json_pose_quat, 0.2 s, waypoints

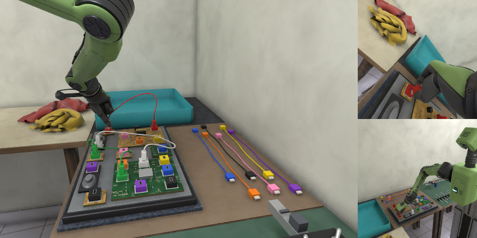R 327 -434 73, 1 -29 -96, 100 -8 4, 4, tips 7 34 124, 16 61 126, 7 45 62, -10 43 56. Base. Camera -525 -491 359, 92 -23 -32, -25 -97 -1
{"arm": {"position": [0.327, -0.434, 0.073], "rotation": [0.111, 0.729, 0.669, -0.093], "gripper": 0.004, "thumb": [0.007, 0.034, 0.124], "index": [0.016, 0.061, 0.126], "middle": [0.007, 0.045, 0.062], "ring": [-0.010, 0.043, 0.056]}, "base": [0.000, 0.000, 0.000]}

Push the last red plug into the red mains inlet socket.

{"arm": {"position": [0.327, -0.435, 0.073], "rotation": [0.112, 0.728, 0.670, -0.092], "gripper": 0.000, "thumb": [0.019, 0.067, 0.109], "index": [0.022, 0.028, 0.110]}, "base": [0.000, 0.000, 0.001]}
